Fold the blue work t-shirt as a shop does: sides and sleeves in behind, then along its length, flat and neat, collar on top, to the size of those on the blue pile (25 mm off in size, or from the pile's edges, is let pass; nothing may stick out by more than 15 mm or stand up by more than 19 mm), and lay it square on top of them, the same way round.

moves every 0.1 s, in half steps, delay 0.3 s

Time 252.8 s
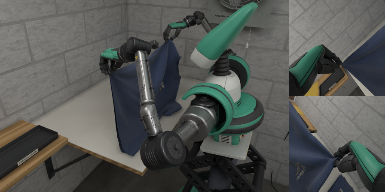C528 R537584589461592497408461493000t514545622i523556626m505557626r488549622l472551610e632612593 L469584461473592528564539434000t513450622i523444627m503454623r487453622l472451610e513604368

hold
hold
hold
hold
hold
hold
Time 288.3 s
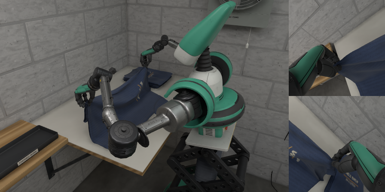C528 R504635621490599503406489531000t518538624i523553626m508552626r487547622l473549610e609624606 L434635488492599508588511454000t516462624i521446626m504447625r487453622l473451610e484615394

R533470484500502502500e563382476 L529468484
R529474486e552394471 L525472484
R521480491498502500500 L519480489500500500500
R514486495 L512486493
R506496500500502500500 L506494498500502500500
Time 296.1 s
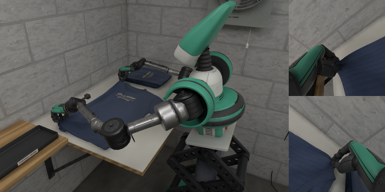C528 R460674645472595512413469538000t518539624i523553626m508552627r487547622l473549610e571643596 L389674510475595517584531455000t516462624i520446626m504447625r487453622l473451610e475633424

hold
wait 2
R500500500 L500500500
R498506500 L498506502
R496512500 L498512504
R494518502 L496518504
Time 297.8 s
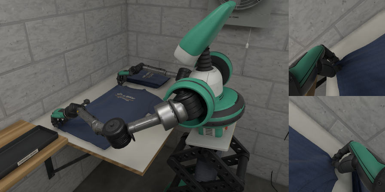C528 R457683646472595512413469538000t518539624i523553626m508552627r487547622l473549610e567645594 L386683512474595517584531456000t516462624i520446626m504447625r487453622l473451610e475636429

R494500502t501524489i497487494m496496496r499509502l497508502 L494498502t503475489i500513494m500501498r499491501l497492502
R490498505t498494500i499514501m496515500r498522502l496520503 L490498507t500506500i500489500m500483501r498476502l496477502
R488498507t498473501i499527500m499529501r500535500l499534500 L486498507t499527501i499476500m500472500r498468501l499468501
R487496509t499467501i500527499m499531499r500525499 L486496507t499533501i499471499m501475500r500472499l502471498
R486496507500502498500i500521498r502513498 L486498507500500498500t499528500i499477499m500483500r502485498l503484498
R488496507t500489499m499508498r501507499l502507498 L488498505t500513499i500490499m500493500r502493498l502493498
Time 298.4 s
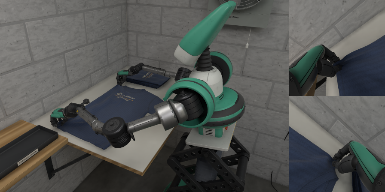C528 R455683647472595512413469538001t516540623i521556627m505555626r486556623l470557612e565644593 L385683513474595517584531456002t516461624i522444626m504442625r486444623l470443611e475636431

R488496507500500498500t500498500 L490498505t500507499r501497499
R490496505i500501500 L490498505498500500500
R492496504 L490496505
R492494506i500499500 L492496504500500498500
R492492504500500498500 L494494502t500499500
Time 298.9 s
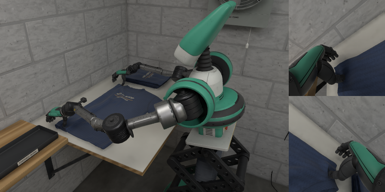C528 R452682649473596512413471539062t515508624i521585625m504585625r487584622l472586609e559640592 L382682515475595517585530456062t515492624i521415625m504416626r487416621l472414610e474634436

R496494502 L496494500t500498500
R498494500 L498492502500500500500t500497501
R500492500 L498490502
R500488502498500498500 L500488500498500498500t500498500e496486500
R502482502 L502484500
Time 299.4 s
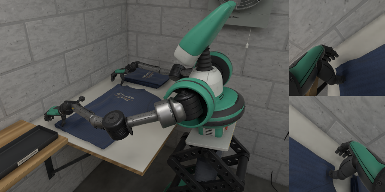C528 R450681650474596512412472538061t515509625i521584625m504585625r487585622l472587609e555638591 L380681516477596516585528455064t515494624i521415625m504416626r487415621l472413609e473633439

R500476498 L500476500
R502474498 L502474498500500498500
R502472498500500498500 L502472498
R504476500 L502476498
R502482498 L502482498
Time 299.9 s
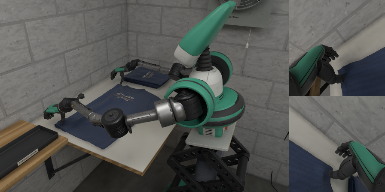C528 R450678650475596511412473539061t515509625i521584625m504585625r487585622l472587609e555636591 L380677516477596516585527455061t515491624i521415625m504416626r487415621l472413609e473630439

L502490500
R500496500
hold
hold
R506494496t500497500i500503500m500503500r500503500l500503500 L506494496500500498500t500502500i500498500m500497499r500497500l500497500
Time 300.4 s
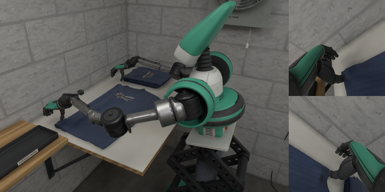C528 R450672649476596511412474539061t515509625i521584625m504585625r487585622l472587609e556635593 L380672516478596515585526455061t515491624i521415625m504416626r487415621l472413609e472629438

R513486491498502498500t500496500i500504500m500504500r500504500l501502500 L514488493t500504500i500496500m500496499r500496500l500496499
R527476486498502496500i500504500 L523480487498500496500m500496500
R535466480498502494500l500502500e544504523 L533474480496500494500i500498500
R545460477498504492500 L541468475496500494500l500499500
R550462473496504492500 L546468473496500492500
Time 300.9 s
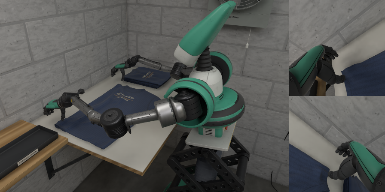C528 R452670648477597510412475540067t515506625i521587625m504588625r487588622l473589609e557636594 L382671515479597515586525455066t515493624i521412625m504413625r487412621l472410609e472629436

R552472471496504492500 L550478471497500490500
R554486469495504490500 L552488471497502490500
R556496469494504492500 L552496471496502492500e509490453
R556498469494504492500 L552500471496500492500
R558500468496504492500 L554500469496500492500
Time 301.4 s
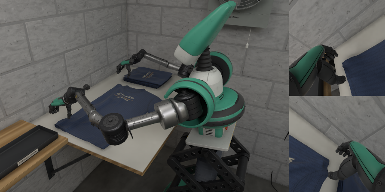C528 R465661642483598509412481543069t515505625i521588625m504589625r487589622l473589609e571637599 L394664508485598512587519454069t515495624i521411625m504411626r487411621l472409609e473627424

R558502466496506492500 L556502469496500492500
R558500466494506492500 L556502467498500492500
R560500464494506492500 L556502467497500490500
R562502464496506492500 L556504467495500490500
R562502466496506492500 L556504469496502492500
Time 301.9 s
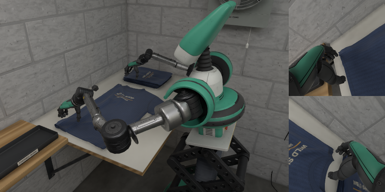C528 R480661633490599506413488548069t515505625i521588625m504589625r487589622l473589609e585639603 L409664499491599508588512454069t515495624i521411625m504411626r487411621l472409609e477625411

R562500466496504492500 L556504469496502492500
R560500464494504492500e557468507 L556506467496500492500
R556500469494506492500 L552506469498500492500
R550500473496506494500 L546506473498500492500
R537500480498502496500 L533504482
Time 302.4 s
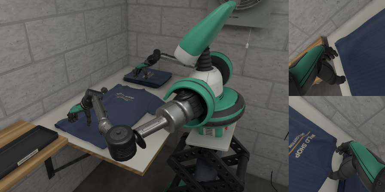C528 R497661623496600503415495553069t515505625i521588625m504589625r487589622l473589609e601635604 L424665490497600505588505453069t515495624i521411625m504411626r487411621l472409609e482623400

R521500487498500496500 L519504489
R510500493 L510502495
hold
hold
R500500500
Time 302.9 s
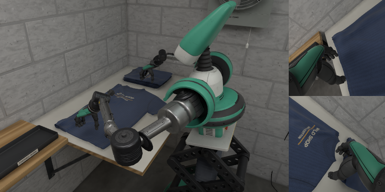C528 R507661618500600501417499555069t515505625i521588625m504589625r487589622l473589609e612627605 L434666485501600504588501453069t515495624i521411625m504411626r487411621l472409609e487621392

L500500500
R500506500500502500500 L498504500
R500514502500504500500 L498510500
R502524502500506500500 L496518502e496498504
R502530504500508500500 L496524502
R502534504498508500500 L496526502
R502536502498510502500 L496528504
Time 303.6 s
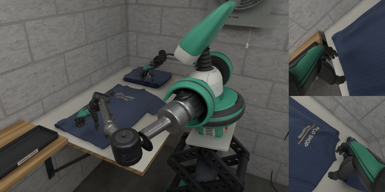C528 R507663618500600500417500556069t515505625i521588625m504589625r487589622l473589609e612627605 L434667485501600503588501453069t515495624i521411625m504411626r487411621l472409609e487621392

R502536502500510502500 L494528504
R502536504500508500500 L494528504
R500534504500508500500 L494528502
R500534504500510500500 L496528502
R502534502500508500500 L496528502
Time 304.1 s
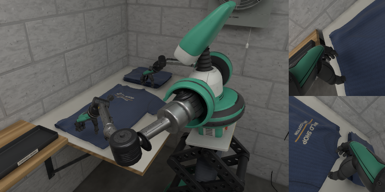C528 R507672618499600499422500563069t515505625i521588625m504589625r487589622l473589609e613630604 L432674486501600504588501453069t515495624i521411625m504411626r487411621l472409609e486622394

R502532502500508502500 L496526502
R500526502500506502500 L496520502
R500518502500504500500 L498514502
R500508502
R502502500
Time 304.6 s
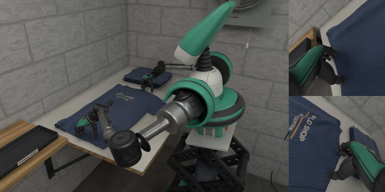C528 R508681619499600499428500569069t515505625i521588625m504589625r487589622l473589609e612634603 L431682487501600503588501453069t515495624i521411625m504411626r487411621l472409609e486625395

L500498500
hold
L500500500
R500502500 L500504500
R500506500 L500508500
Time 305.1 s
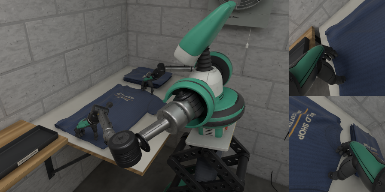C528 R508684620499600499429500570069t515505625i521588625m504589625r487589622l473589609e612635602 L431684487501600504588501453069t515495624i521411625m504411626r487411621l472409609e485626396

R500510500 L500508500
R500510500 L500508500
hold
hold
Rm499500501
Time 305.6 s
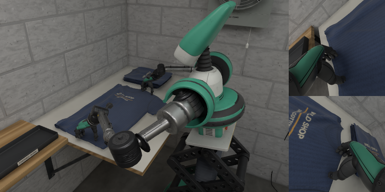C528 R508685620499600499429500570069t515505625i521588625m504589625r487589622l473589609e612635602 L430685487501600504588501453069t515495624i521411625m504411626r487411621l472409609e485626396

L500502500498500498500
hold
L500504500
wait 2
R498504500t500503499i500496500m500497500r500497500l500498500 L498504502t500495500i500503500m500504500r500504500l500503501
R496504502t500508500i500490500m500491500r500491500l500493500 L496504502t500489500i500509500m500509500r500509500l500509501
R494504502t500512500i500487500m500488500r500488500l500490500 L494504502t500486500i500512500m500512500r500512500l500512500
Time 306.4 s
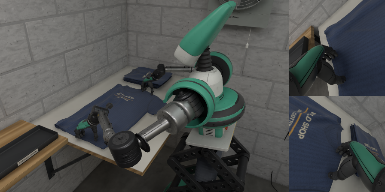C528 R508685620498600500429499570069t515505625i521589625m504588625r487589622l473589609e612635602 L430685487501600503588501453069t515495624i521411625m504411625r487411621l472409609e485627396

R494504502t500513500i500488500m500488500r500488500 L494504502t500487500i500512500m500512500r500512500l500510499
R494502502t500511500i500488500m500488500r500488500l499492499 L494504502t500490500i500512500m500512500r500512500l500509499
R494504504t500510500i500488500m500488500r500488500l500490500 L494504502t500491500i500512500m500512500r500512500l500511500
R494504504t500510500i500495500m500496500r500495500l500490500 L494504502t500491500i500506500m500510500r500505500l500506500
R494504502t500509500i500495500m500496500r500495500l500495500 L496504502t500496500i500506500m500504500r500504500l500505500
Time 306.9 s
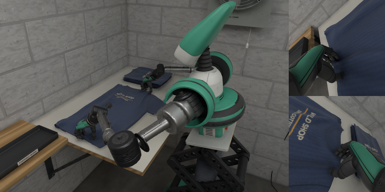C528 R506685620498600499429499570044t515516624i521575625m504576625r487576622l473578609e611636602 L429686488501600503588500453043t515482624i521424626m504424625r487425621l472422609e485627397

R494504502t501507499i500495499m500498500r500494500l500494500 L496504502500500500500t499497500m500502500l500503500
R494504504t503523493i500486496m500492498r500493500l500494500 L494504502t499500500i500501500r500504500l500504500
R492504504t505537485i499479493m501488497r500493500l500493500 L492504502t501486496i500508497m500504499r500506500l500506500
R492502504t504530488i499484495m501491497 L492504502t502473491i499514495m500507498r500506500l500505500
R492500504t502514495i499492498m500495499r500496500l500496500 L492502502t503473490i499514495m500507498l500504500
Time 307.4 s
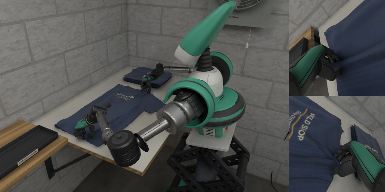C528 R505685621499600499429500570026t514524625i521565625m504566625r487564622l472566609e609638602 L428686489501600503588501453025t515474624i521434626m504435625r487434621l472432609e484627398

R492500502t502508498i500494499m500498500r500496500l500496500 L494500502t501486495i500507498l500503500
R492500502t501503499i500496499m500499501r500496500l500496500 L494500502t500495499i500504500m500502500r500502500l500503500
R492500504t501502500i500497500r500496500l500496500 L494500502t500500501i500502501m500500501r500503500
Rt501500500i500498500m500500501l500497500 L494500502t499502501r500503500l500503500
Rt501499501i500500501 Lt499503501i500501500m500501501r500503500l500503500
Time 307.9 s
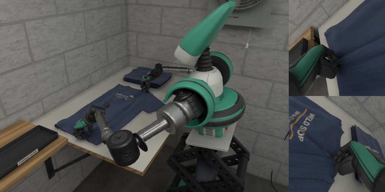C528 R504686622499600499429500570002t515539621i520555624m504557623r487556622l472559609e608639602 L427686489501600503588500453002t516458620i521442623m504441623r487440621l472439609e484628399

Rm500500501r500498500l500498500 Lt499503501r500503500
Rt501499501 L500502500t499504502i500499501m500500501
hold
Lt500503501l500501500
Rt501500500r500499500l501499500 Lm500501500r500501500l500502500
hold
Lr500501500
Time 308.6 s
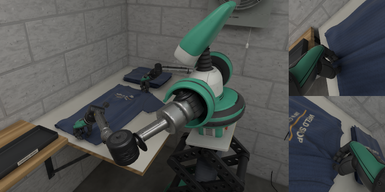C528 R503685622499600499429500570007t514533624i520555625m504556625r487552622l472554609e607639602 L426686490501600503588501453007t515464624i521443625m504442625r487446622l472443609e483628400

Rt502511497i500495498m500497499 Lt501489497i500506498m500503499
R498504500502500502500t504525490i500487495m500494497 L498502502t503476490i499513495m500506498
Rt506537481i499481491m500490495 L496502502t505465481i499519491m501510496
R498504502502500504500t506535481 L496502502t505466481i499519491r500501500l500501500
R496504502i498482491r500499500l500499500 Lm501509496
Rt506535481m501491496 Lm500510496r500502500l500502500
Rt506535481i498481491r500498499l500498500 Lt504466481i498521491r500502500
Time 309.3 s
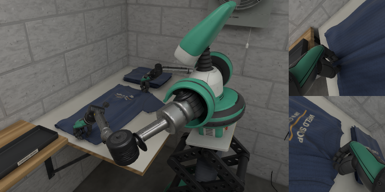C528 R503685622498600500429499570001t514537623i521552624m504553623r487551622l473553609e607639602 L426686490501600503588500453000t516460622i520445624m504445624r487447622l472445609e483628400

Rt506536481i498480491m501490496 Ll501502500
Rr500498500l500498500 Lm501511495r500502500
Ri498479490m500489496 Lt504465480i497522490l500502500
Rt506537480m500488495r500498500l500498500 Lm501511495
Ll500501500
Rt507538479i498478489 Lt505464480m500511495r500501500
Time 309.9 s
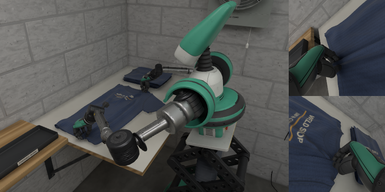C528 R503685622497600500429497570000t514538623i522552625m505553624r487549622l473551610e608639602 L425686490501600503588501453000t517460623i523445625m504446624r487449622l473448609e483628400

Rm501488494
Li500523489
R494500504 L494498500m501512494r500501500l500501500
R490492507 L490492503t505463479
R485482509502498500500t506539479 L486482507500500502500
